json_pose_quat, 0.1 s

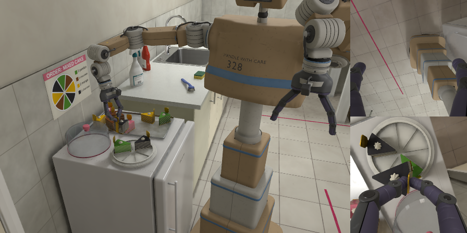R 328 -529 189, 5 30 -95, 99 -15 0, 0, tips 0 -7 146, 0 7 146. L 429 251 443, 0 0 -100, 0 -100 0, 126, tips 0 75 146, 0 -74 147. Base. Camera 1168 307 824, -75 -46 -48, -52 85 -1
{"right": {"position": [0.328, -0.529, 0.189], "rotation": [0.100, -0.751, -0.643, -0.116], "gripper": 0.000, "thumb": [0.000, -0.007, 0.146], "index": [0.000, 0.007, 0.146]}, "left": {"position": [0.429, 0.251, 0.443], "rotation": [0.001, -1.000, 0.000, 0.000], "gripper": 0.126, "thumb": [0.000, 0.075, 0.146], "index": [0.000, -0.074, 0.147]}, "base": [0.000, 0.000, 0.000]}

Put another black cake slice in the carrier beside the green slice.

{"right": {"position": [0.380, -0.503, 0.176], "rotation": [0.123, -0.799, -0.583, -0.084], "thumb": [0.000, 0.001, 0.142], "index": [0.000, -0.003, 0.141]}, "left": {"position": [0.429, 0.252, 0.442], "rotation": [0.000, -1.000, 0.000, 0.000]}}
